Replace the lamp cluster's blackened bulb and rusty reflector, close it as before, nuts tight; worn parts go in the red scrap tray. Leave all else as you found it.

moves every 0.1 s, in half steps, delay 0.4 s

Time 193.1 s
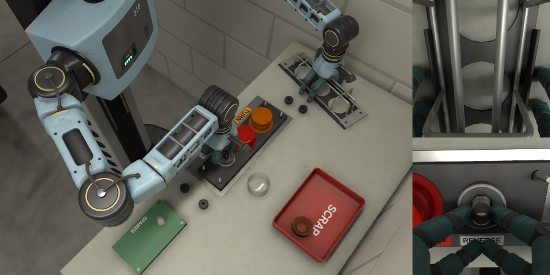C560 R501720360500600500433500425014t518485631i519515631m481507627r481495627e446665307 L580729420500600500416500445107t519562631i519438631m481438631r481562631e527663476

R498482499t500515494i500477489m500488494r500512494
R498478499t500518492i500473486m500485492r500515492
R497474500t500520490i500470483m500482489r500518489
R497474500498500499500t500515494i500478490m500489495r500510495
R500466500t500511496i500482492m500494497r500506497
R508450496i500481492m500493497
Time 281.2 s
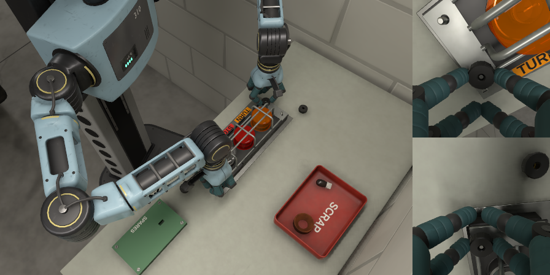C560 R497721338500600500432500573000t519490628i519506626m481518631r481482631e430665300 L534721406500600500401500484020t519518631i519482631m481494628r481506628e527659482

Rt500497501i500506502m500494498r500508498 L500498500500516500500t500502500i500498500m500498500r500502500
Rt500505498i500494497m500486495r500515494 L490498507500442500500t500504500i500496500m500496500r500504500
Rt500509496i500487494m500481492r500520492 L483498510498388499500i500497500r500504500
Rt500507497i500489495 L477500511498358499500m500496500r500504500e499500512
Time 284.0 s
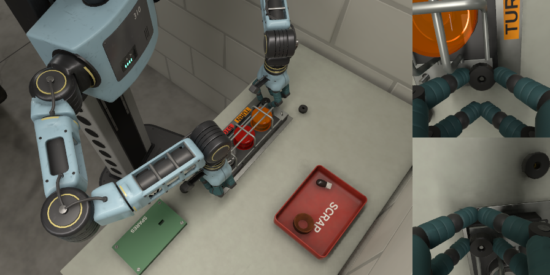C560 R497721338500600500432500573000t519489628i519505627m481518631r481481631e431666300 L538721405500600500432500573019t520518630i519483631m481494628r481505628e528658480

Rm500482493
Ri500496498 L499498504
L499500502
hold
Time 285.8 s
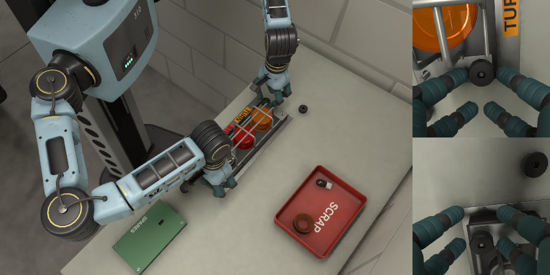C560 R497719338500600500432500573031t519476631i519523631m481525631r481475631e431665300 L539719405500600500432500574026t520522631i519479631m481489628r481510628e527658481

R393502484499472502500 L618500495500472497500
R409512488499476502500 L597510497500478497500e500504453
R439526492500484503500 L566524499500484497500e500506463
R465528497 L537530500
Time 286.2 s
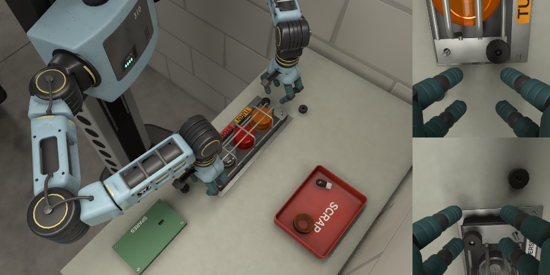C560 R490714337501600500427501569035t519474631i519526631m481526631r481474631e424663298 L547714405499600500428499569035t519526631i519475631m481476630r481524631e528656479

hold
R494508501 L506510502
hold
hold
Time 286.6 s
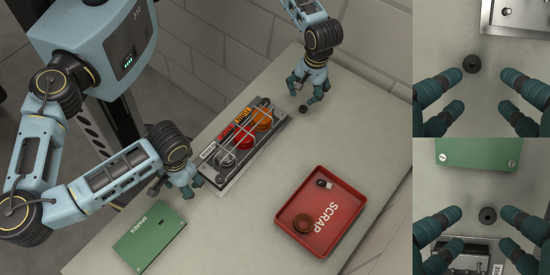C560 R475716334501600499418501558035t519474631i519526631m481526631r481474631e408662297 L563715404499600500419499559035t519526631i519474631m481475631r481526631e528657471

hold
hold
hold
R499500502 L499500502
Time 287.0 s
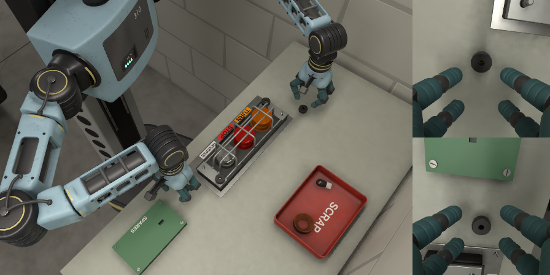C560 R474718334500600500418500557035t519474631i519526631m481526631r481474631e407662297 L566718403500600500418500557035t519526631i519474631m481475631r481526631e528658470

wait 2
R499514502 L498514503
R499528502 L499528504500498500500
R499538502 L499540504
R499540502 L499542504
R499538502 L498540503
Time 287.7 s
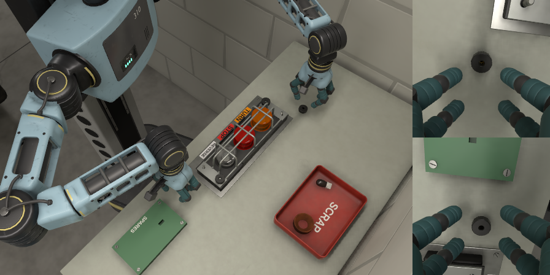C560 R474718334500600500418500557035t519474631i519526631m481526631r481474631e407662297 L566718403500600500418500557035t519526631i519474631m481475631r481526631e528658470

R499532502t500506500i500495500m500495500r500505500 L499532502t499495500i500506500m500505500r500494500
R499522502t500502500i500499500m500499500r500501500 L499522502t499498500i500502500m500501500r500498500
Rt500504499i500493499m500493499r500507499 L499512502t500496499i500508498m500507498r500493498
R499504502t500505500i500496500m500496500r500504500 Lt500496500i500505500m500504500r500495500
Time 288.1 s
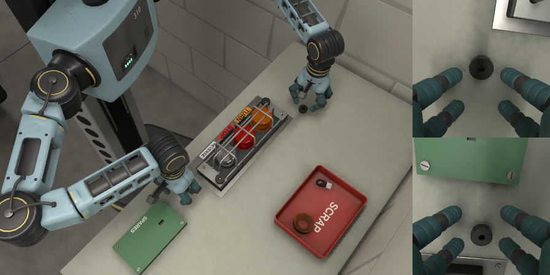C560 R474725334500600500418500557035t519474631i519526631m481526631r481474631e407663297 L566725404500600500418500557035t519526631i519474631m481475631r481526631e528661470

Rt500504500
Rt500504501i500497501m500497501r500503501 Lt500497501i500503501m500502501r500497501
Rt500504500i500496500m500497500r500504500 Lt500502500i500499500m500503500r500496500
Rt500503500i500496500m500501500r500499500 Lm500504500r500497500
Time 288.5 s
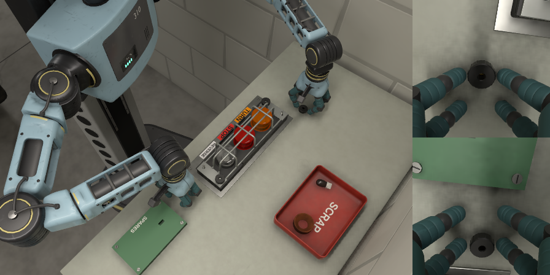C560 R474728334500600500418500557027t519478631i519522630m481522630r481478630e407665297 L566728404500600500418500557026t519522630i519479630m481479630r481521630e527663470

Rt500502499i500496499m500496499r500504499 Lt500496499i500506498m500503499r500496499
R499488502t500505498i500492497m500490497r500510497 L499488502t500492498i500512496m500507497r500492497
R498468503t500507497i500488495m500485495r500515495 L497466500t500489497i500516495m500512496r500487495
R499446504 L494444501m500510496
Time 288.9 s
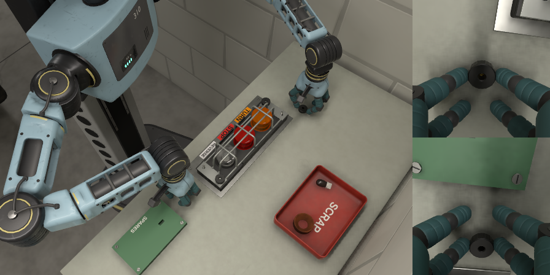C560 R474728334500600500418500557017t519484631i519518631m481520631r481481631e407665297 L566728404500600500418500557024t519521631i519480631m481482631r481516631e527663470

R504432508i500494498r500514495 L488430499t500490497i500515495
R514436518i500498499 L475436494r500497499
R529454531 L459454485e503476500
R541476545 L442476477e498486499
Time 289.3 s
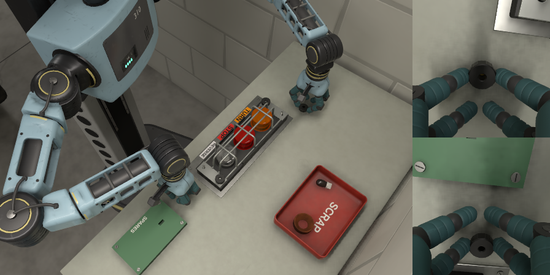C560 R474726334500600500418500557002t519490629i519508628m481518631r481482631e407664297 L566726403500600500418500557020t519519631i519483631m481491628r481507628e528662470

R549492551e585506505 L433492473e502492497
R550500554 L431500472e500500493
R546500549 L436502475e500498490
R534500538 L451502482
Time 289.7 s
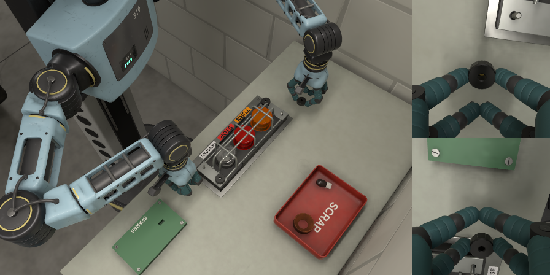C560 R476717336500600500418500557000t519491628i519506627m481518631r481482631e410663297 L563717402500600500418500557020t519519631i519482631m481492627r481506627e528658471

R518500523 L470500490
R507500510
hold
hold
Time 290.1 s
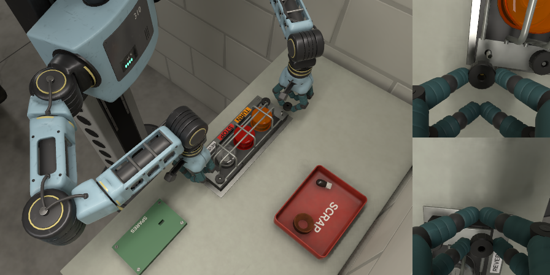C560 R485716345499600500418500557000t519491628i519506626m481518631r481482631e423664298 L551716397500600500418500557020t519519631i519482631m481492627r481506627e528657471

hold
R497506500 L499508502
R497514500 L499516502
R497520500 L499524502
R499522502 L499524502
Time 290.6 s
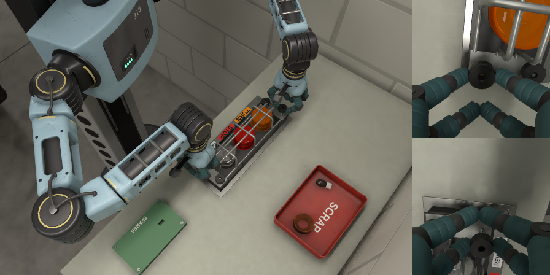C560 R487716347500600500418500557000t519491628i519506626m481518631r481482631e427664299 L549716396500600500418500557020t519519631i519482631m481492627r481506627e528657470

R499516502 L498518503
hold
L498502503
hold
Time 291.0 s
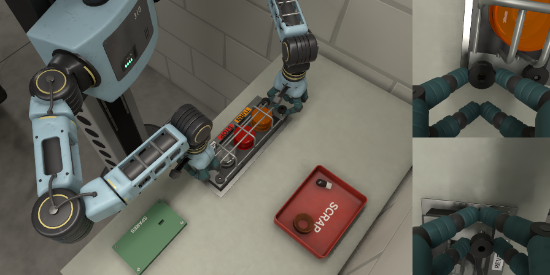C560 R487718346500600500418500557000t519491628i519506626m481518631r481482631e427665299 L549718396500600500418500557020t519518631i519482631m481492627r481506627e528658470

hold
R492500507500548500500 L502500497500550500500
R488500516498598499500 L507498490500600500500
R486500522498636499500 L509498484500638500500e499498474
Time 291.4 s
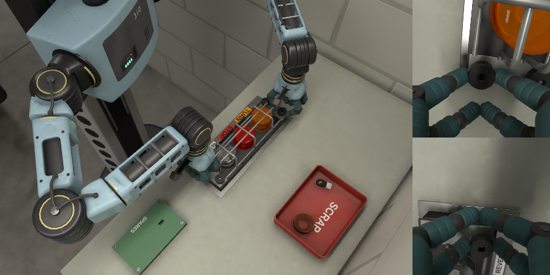C560 R487720346500600500418500557000t519491628i519506626m481518631r481482631e427665299 L549720396500600500417500556020t519518630i519482631m481492627r481506627e528659470

R489500525500650500500 L507498480500652500500
R494500525501652498500 L503500480500652500500
R498500523501642498500r500513495 L498500479500644500500t500494498i500513496m500502499r500498499
R501500518500604500500t500497501i500504502m500491497r500509497 L496500485500606500500t500498500i500504499m500501500r500499500
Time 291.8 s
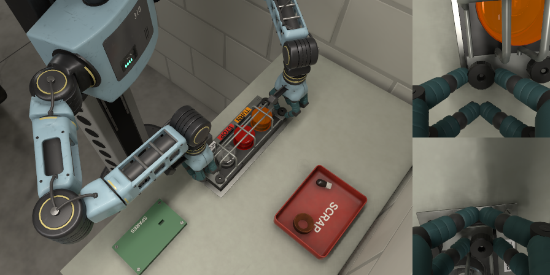C560 R486720348500600500439500579000t519491628i519506626m481518631r481482631e427666299 L550720395500600500439500579020t519518630i519482631m481492627r481506627e528659469

R500498510500554500500t500491502i500511503m500498499r500501499 L496500495500556500500t500501500i500499500m500499500r500501500
R500498497500478500500t500488503i500516504m500503500r500496500e500494500 L498500506500478500500t500503500i500497500m500497500r500503500e500496500
R498500486500412500500t500490502m500503500r500496500 L498500516501414498500t500504500i500497500m500496500r500504500
R500500480500368500500i500508502m500503500r500496500 L498498523501370498500t500503500
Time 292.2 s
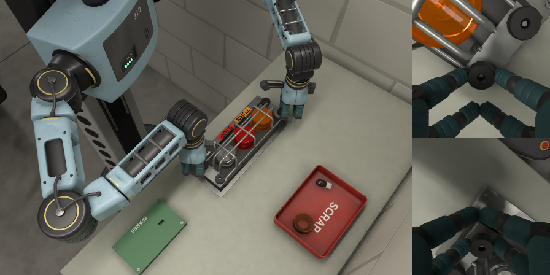C560 R485720351501600500517500599000t519491628i519506626m481519631r481482631e428668299 L551720392500600500517500599020t518518630i519482631m481492627r481506627e527659465

R504500478500352500500t500504500i500497501m500501500r500504500 L494498525501352498500t500496501i500506500m500495504r500507504e503496520
R507498480500350500500t500505500i500496500r500504500 L489498525500348500500t500496500e503494520
R510498483500358500500i500495500m500501500 L487498521500358500500t500495500i500503500
R510498490498396499500t500501500i500499500m500500501r500499500 L488498516500396500500t500498499i500505498m500501500r500499500
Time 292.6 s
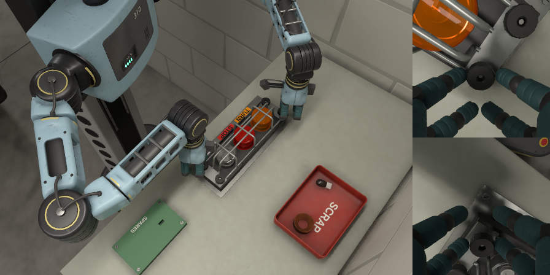C560 R485720351500600500504500600024t519479631i519520630m481522631r481479631e429667300 L550720392500600500504500600027t518522631i519478632m481489627r481509628e527659465

R505498496498446499500t500502499i500496499m500495499r500505499 L493500510500448500500t500494498i500511496m500506497r500493497
R495498506498524499500t500505498i500491497m500489497r500510497e506494502 L502500501500522500500t500491497i500516494m500512495r500487495
R488498513500588500500t500509497i500486495m500485495r500516495 L509498492500588500500t500491496i500517493m500511495r500488494
R485498521500632500500 L511498485499630502500t500490497i500518494m500508497
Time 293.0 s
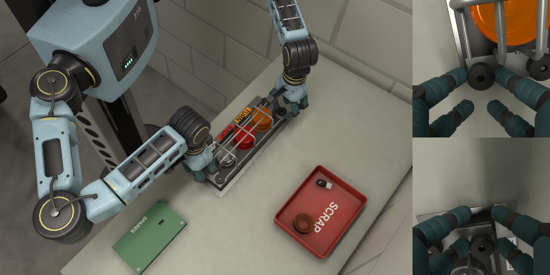C560 R486720347500600501429500570017t519483631i519517631m481523631r481481631e427667299 L549720396500600500429500571023t518519631i519480632m481485631r481514631e528658469

R489498525500648500500r500514495 L509498482499648502500i500517494r500494498e497500473
R493500527500650500500i500497499 L503498480499650502500e496500475
R498498526500642500500i500498499 L500498480498642499500t500493498i500513496m500504499r500496499e498494472
R500498520500604500500t500498500i500503500m500491497r500509496 L498498486498606499500t500498499i500504499m500501499r500499499e498498479
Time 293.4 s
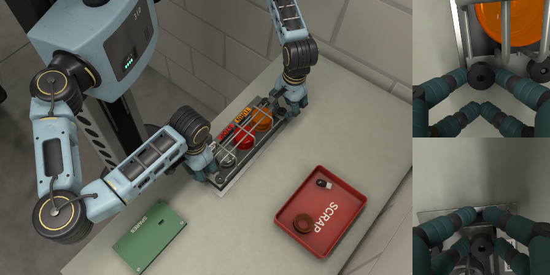C560 R486720348501600500439501579001t519490629i519507628m481519630r481483631e427666299 L550720395500600500439500580020t519518631i519482631m481493628r481505627e528659469

R500498510500554500500t500491502i500511503m500498499r500501499 L498498493500554500500t500501500i500499500m500499500r500501499e497502490
R500498497500478500500t500487503i500516504m500503501r500496500 L498498506500478500500t500503500i500497500m500497500r500503500
R498500486500412500500i500514504m500503501r500496501 L500498517500412500500t500504500i500496500m500496500r500504500
R500500480500368500500i500509502m500503501r500496501 L498498523500368500500e503496520
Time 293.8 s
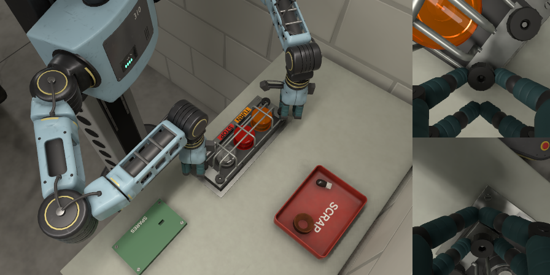C560 R485720351500600499517501598000t519491628i519505627m481519630r481483631e429667299 L550720392500600500517500598020t519518631i519481632m481492628r481505628e527659465

R503500480500352500500t500504500i500497500m500496500r500504500 L494500525500352500500t500495500i500506499m500495503r500507503
R507498480500350500500i500495500m500495500 L489500525501350498500t500495500
R510498483500358500500t500505500m500494500r500506500 L487498521501358498500t500495500
R508498489500396500500t500501500i500499500m500497499r500503499 L488498516500396500500t500499499i500505498m500501500r500500501
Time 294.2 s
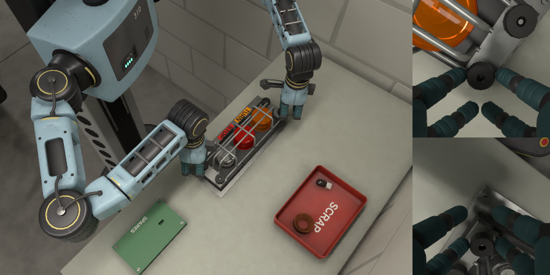C560 R485720351500600499504501600024t519479631i519519631m481522631r481479631e429667300 L550720392500600500504500600028t519522631i519478632m481489628r481509628e527659465

R505498496500446500500t500503499i500495498m500492497r500508497 L493500510500446500500t500495498i500510497m500507498r500493498
R496498505500522500500t500506497i500490496m500487495r500513495e504492501 L500500500500522500500t500491496i500515494m500512495r500487495
R488498513500588500500t500507497i500488495m500485494r500515494 L509498492500588500500t500492497i500514495m500509496r500490496e500496480
R486498519498632499500 L511498485500632500500t500496499i500509497m500501499r500499499e498500476
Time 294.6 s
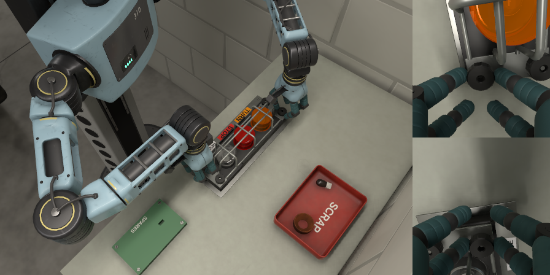C560 R486720347500600500429500571016t519484631i519516631m481519632r481481632e427667299 L549720396500600500429500571023t519519631i519480632m481485631r481514631e528659469

R488498523500648500500t500502499i500496498 L509498482499650502500i500508498m500498501r500502501e497500473
R494498525500650500500 L503498480499650502500i500509497m500499500r500501500e498500469
R497498525500642500500m500486495 L500498480499642502500t500496499i500508498m500501500r500499500
R500498517500604500500t500497501i500504501m500490496r500510496 L498498486500604500500t500499500i500503499m500501500r500499500
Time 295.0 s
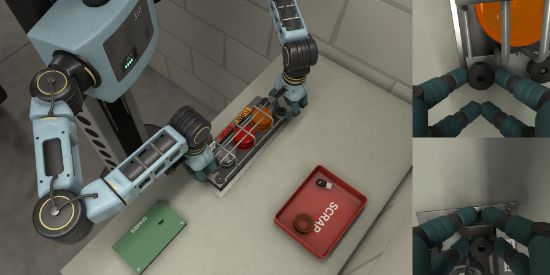C560 R486720348500600500439500579001t519490628i519507627m481518631r481482631e427666299 L550720395500600500439500580020t519518630i519481631m481493628r481506628e528659469

R500498510500554500500t500492503i500511504m500498499r500502499 L498498493498554499500t500501500i500499500m500499500r500501500
R500498497500478500500t500488503i500516504m500503500r500496500 L498498506498478499500t500503500i500497500m500497500r500503500
R497498488500412500500i500514503m500503500r500495500 L498498516500412500500t500504500i500496500m500496500r500504500
R500498480500370500500i500509502m500503500 L498500523500368500500r500504500e502498521
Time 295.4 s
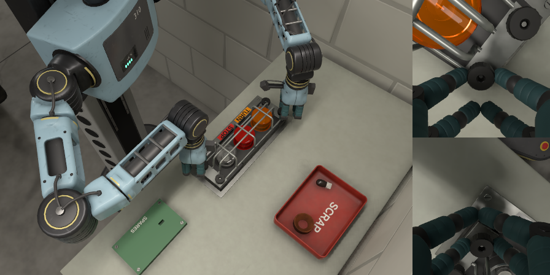C560 R485720351500600500517500599000t519490628i519505626m481519631r481482631e429666299 L550720392499600500518500598021t519518631i519481631m481492628r481507628e527659465

R503500480500352500500t500504500i500497501m500496500r500504500 L494500525501352498500t500495501i500506500m500495503r500506503e503494520
R508500479500350500500t500505500i500496500r500504500 L489500525501350498500t500495500i500506500e502492521
R510500483500358500500t500505500i500495500m500495500r500504500 L486498522500358500500t500495500i500506500
R508498489500396500500t500501500i500499500m500498500r500501500 L488498516500396500500t500498499i500504499m500501500r500499500
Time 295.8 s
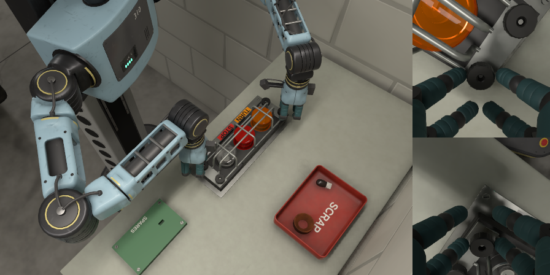C560 R485720351500600500504500600024t519479631i519520630m481522631r481479631e429667299 L550720392500600500505500600028t519522631i519477631m481489628r481510628e527660465

R504498495498446499500t500502499i500495498m500493498r500506498 L494500508500446500500t500494498i500510496m500508497r500492497
R496498505498522499500t500505497i500490496m500488495r500511496 L503500500500522500500t500491496i500516493m500513494r500487494
R488498513498588499500t500507497i500487495m500485494r500515495 L509498492500588500500t500490497i500516494m500512495r500488495
R487498521500632500500t500506498r500514495 L511498485499632502500t500490496i500516494m500509496r500491496e499500474
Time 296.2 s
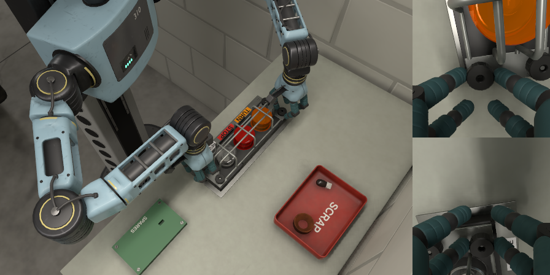C560 R486720347500600500429500571017t519484631i519517631m481520632r481481631e427666299 L549720396500600500429500571022t519519632i519480632m481485631r481515631e528658469

R488498523500648500500t500503499i500495498 L509498482499648502500m500506498r500494498
R494498525500650500500 L504498478500650500500
R498498523501642498500 L500498480498642499500t500490497
R500498517501602498500 L498498486500602500500
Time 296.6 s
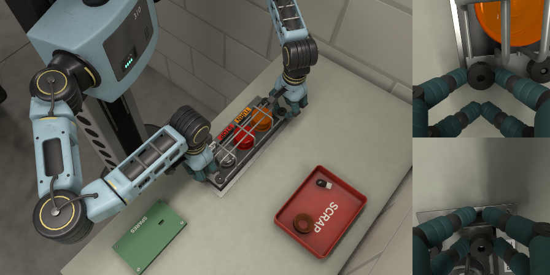C560 R486720348500600500439501579001t519489628i519507627m481518631r481482631e427666299 L550720395500600500439500580020t519518631i519481631m481494628r481506628e528659469

R500498510501556498500 L498498493500556500500
hold
R499498502500506500500
hold
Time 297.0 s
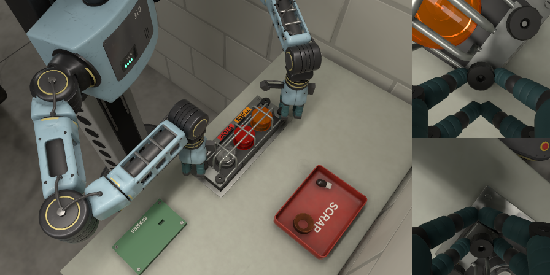C560 R485720351500600499517500599000t519490628i519505626m481518631r481482631e429668300 L550720392500600500518500598020t519517631i519481631m481494628r481506628e527659465

hold
hold
R499498502500502500500t500499500i500501500m500487495r500512495 L497498500500504500500t500495499i500508498m500503499r500497499
R500498500500498500500t500495502i500507503m500494498r500505498 L499498502500498500500t500501500i500501500m500499500r500499500
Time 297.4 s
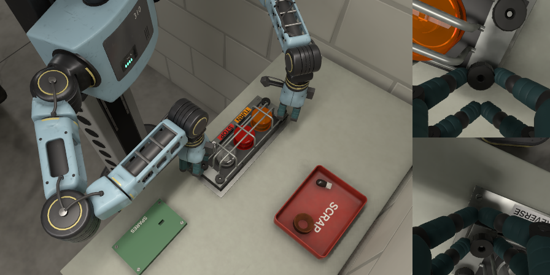C560 R485720352500600500532500595000t519490628i519505626m481518631r481482631e429668300 L550721391500600500533500594020t519517631i519481631m481494628r481506628e527660464

R498498493500456500500t500490503i500515504m500501500r500498500e497488498 L498498509500456500500t500502500i500498500m500498500r500502500e498494506
R498498486500408500500t500489503i500516504m500504500r500496501 L500498517500406500500t500504500i500496500m500496500r500504500e501492516
R500498480500368500500r500496500 L498498523500368500500t500505500i500495500m500491501r500511501
R503498480500352500500t500503500i500499501m500501500r500504500 L494498525500352500500t500499499i500502499m500495502r500506502
R507498480498350499500t500505500i500496500r500505500 L489498525500350500500t500494498i500509497m500502500r500498500
R510498483498358499500t500505500i500496500 L486498522500358500500t500495500i500506500m500499502r500501502e503496520
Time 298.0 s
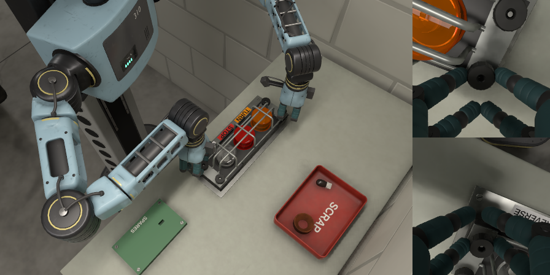C560 R485720352500600500528500596009t519486630i519511629m481519631r481481631e429668300 L550720391500600500528500596023t519519631i519480632m481492629r481507628e527660464

R508498489498396499500t500501500m500497500r500502500 L488498516500396500500t500499500i500499500e501498513
R505500496500446500500t500503498i500495498m500492498r500507497 L493498510500446500500t500499500i500504499m500501500r500499500e501494506
R495500506500522500500t500506497i500490496m500487496r500512495 L501500498500524500500t500495498i500511496m500508496r500492496
R489500515500588500500t500507497i500488495m500486495r500514494 L507500490500588500500t500492497i500516494m500513494r500487494
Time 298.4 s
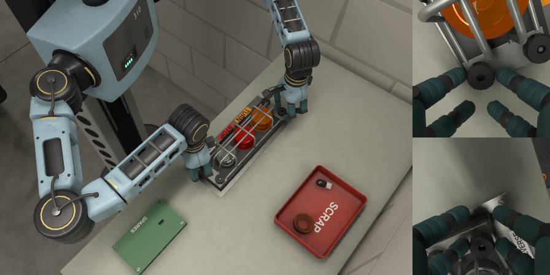C560 R485720348500600500453500588019t519483631i519518631m481522631r481481631e427666299 L550720395500600500453500588024t519520630i519480631m481487630r481513630e528659468

R486498522500632500500 L509500484500632500500i500514495
R489498525500650500500t500502499i500496498r500513495e510502503 L507498480500648500500t500491497i500514495e498502472
R493498527500652500500i500499500 L503498480500652500500m500506498r500494498e497502470
R497498525500642500500 L500498480499642502500t500494499i500511497m500504499r500496499e497496473
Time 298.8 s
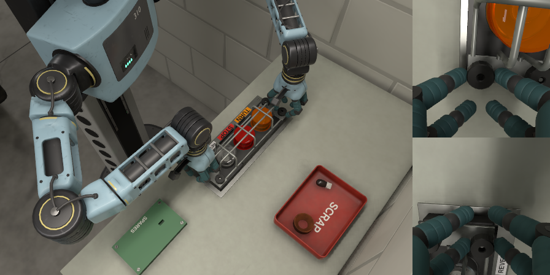C560 R487720347500600500422500563009t519487629i519512629m481520631r481482631e427666299 L549720396500600500422500563022t519519630i519480631m481489630r481511630e528659470

R500498520500604500500t500497501i500504501m500491497r500509497 L496498485499606502500t500498499i500504499m500501499r500499499e497498480
R500498510500554500500t500491502i500511503m500498499r500501499 L498498493500554500500t500501500i500499500m500499500r500501500e497502490
R500498497500478500500t500488503i500516504m500502500r500496500 L498498506498478499500t500503500i500497500m500497500r500503500
R498498486500414500500m500503501r500495501 L500498517500412500500t500503500i500497500m500497500r500503500
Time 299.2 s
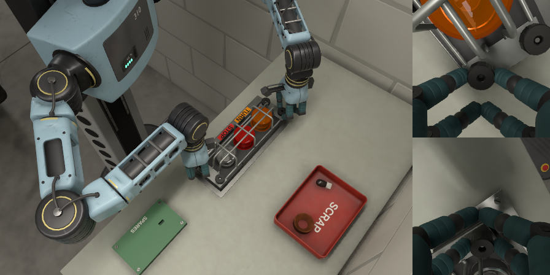C560 R485720350500600500488500599000t519491628i519505626m481519630r481483630e428667299 L550720393500600501488499599020t519518630i519482630m481494627r481506627e527659466

R500498480500370500500 L498500523500368500500e503496520
R504498478500352500500t500503501i500497501r500504501 L494500525500350500500t500497501i500504500m500494503r500506503
R508500479500348500500i500496501r500505500 L489500525501348498500
R510498483500358500500t500505500r500506499 L487498521501358498500
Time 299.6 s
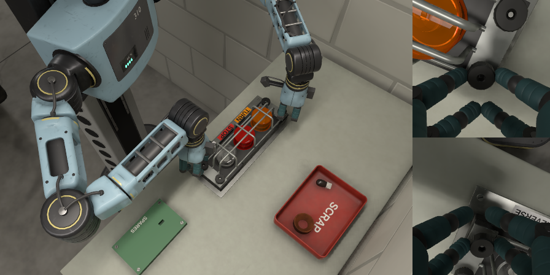C560 R485720352500600500527500596015t519483630i519514629m481521631r481481631e429667300 L550720391500600500528500596024t519520630i519480631m481492628r481508628e527659464

R507498490498396499500t500502499i500498499m500495499 L488498516500396500500t499499500i500501500r500501501
R504498498498446499500t500504498i500493497m500490497r500509497e503492500 L493498510500448500500t500496498i500507498m500505498r500495498
R495500506498522499500t500507497i500489495m500485495r500514495 L500498500500524500500t500492497i500512496m500511496r500489496
R489500515500588500500t500507497i500488495m500485495r500516494 L509498492500588500500t500491496i500515494m500513494r500487494e500496480
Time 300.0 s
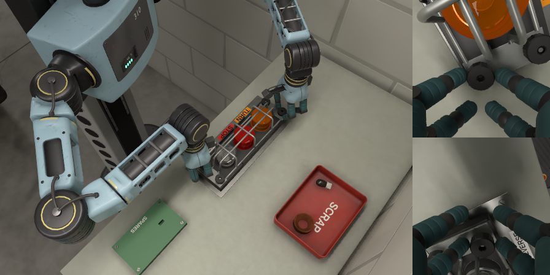C560 R485720348500600500453500588020t519482631i519518631m481523631r481481632e427667299 L550720395500600500453500588024t519519631i519480631m481487630r481513630e528659468

R486498522500632500500i500492497 L509498484499630502500m500509496r500491496e498498476
R488498526501650498500i500496499 L507498480499648502500t500491497i500515494m500507497r500493497e498500469
R494498528501652498500i500499500 L504498478499650502500i500515495e497502470
R498498526501644498500m500486495r500514494 L500498480500644500500t500493498i500511496m500505498r500495498e496502475
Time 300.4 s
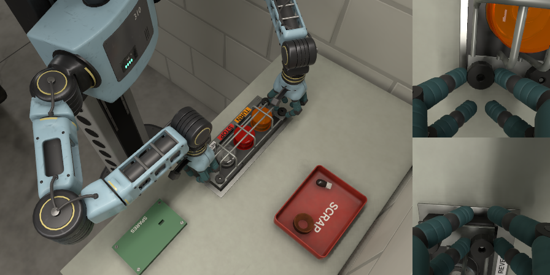C560 R487720347500600500422500562008t519487629i519512629m481519631r481482631e427666299 L549720396500600500422500563021t519518631i519481631m481490629r481510629e528659470

R501498518500606500500t500497501i500504501m500490497r500510496 L496498485498606499500t500498499i500504499m500502499r500498499
R503498510500556500500t500491502i500511503m500498499r500502498 L498498493498554499500t500501500i500499500m500499500r500501500
R501498498500480500500t500488503i500516504m500502500r500496500 L498498506500476500500t500503500i500497500m500497500r500503500
R499498487500414500500m500503500r500495500 L500498517500412500500t500503500i500496500m500496500r500504500
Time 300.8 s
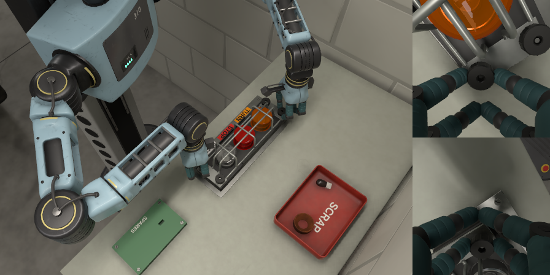C560 R485720350500600500487500599000t519491628i519505627m481519631r481483631e428667299 L550721393500600500488500599020t519518630i519481631m481494628r481506628e527659466

R500500480500370500500i500509502r500496500 L498498523500368500500e503496520
R504500478500352500500t500503501i500497501m500496501r500504501 L494500525500352500500t500496500i500505500m500494503r500506503
R507500480500350500500i500496500m500496500r500504500 L489498525500350500500t500496500i500505500
R510498483500358500500t500505500m500495500r500505500e498490499 L487498521500358500500
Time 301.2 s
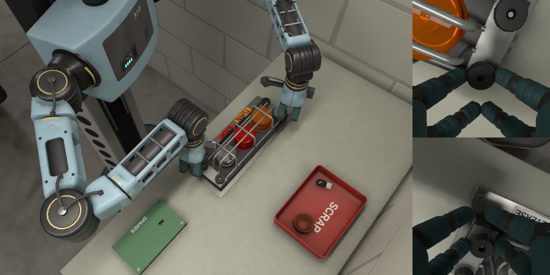C560 R485720352500600500527500596014t519483630i519514629m481520631r481481631e429667300 L550720391500600500528500596024t519520631i519479631m481492628r481508628e527659464

R508498489498396499500t500501499m500497499r500503499 L489498515500396500500t500499500i500503499m500500501r500500501
R505498496498446499500t500503498i500494498m500492497r500508497 L492500507500446500500t500496499i500508497m500506498r500494498
R496498505498524499500t500506497i500489496m500487495r500513495 L501500498500522500500t500492497i500513495m500512495r500488495
R489498512500588500500t500507497i500488495m500485494r500515494 L507500490500588500500t500491497i500514495m500512495r500488495
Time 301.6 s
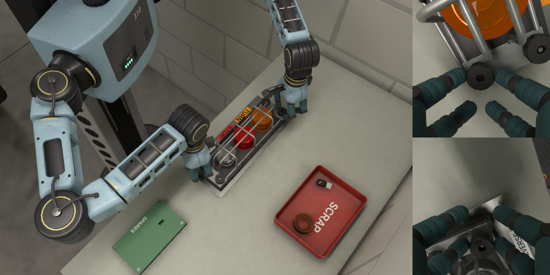C560 R485720348500600500452500588020t519481631i519518631m481520631r481481631e427667299 L550720395500600500453500588023t519519631i519479631m481487630r481513630e528659468

R486498519500632500500 L509498484500632500500t500490497i500515495m500509496r500491496e499498474
R488498523500648500500m500486495 L507498480500650500500
R494498525500650500500t500501500i500499500 L504498478500650500500t500491497
R497498525501642498500r500514495e516502505 L498498479500642500500t500494498i500511497m500505498r500495498
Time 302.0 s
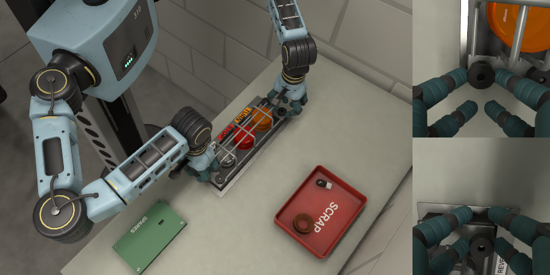C560 R487720347500600500422500563010t519486629i519512629m481519631r481482631e427666299 L549720396500600500422500563021t519518631i519481631m481491629r481509629e528659470

R500498517501604498500t500497502i500504502m500490497r500510497 L496498485500604500500t500498499i500504499m500502499r500498499
R500498510501554498500t500492503i500511504m500498499r500502499 L496498492500554500500t500501500i500499500m500499500r500501500
R498498496500478500500t500488503i500516504m500503500r500496500 L498498506500478500500t500503500i500497500m500497500r500503500
R498498486500412500500i500514503m500504500r500496500 L498498516500412500500t500504500i500496500m500496500r500504500e502494511
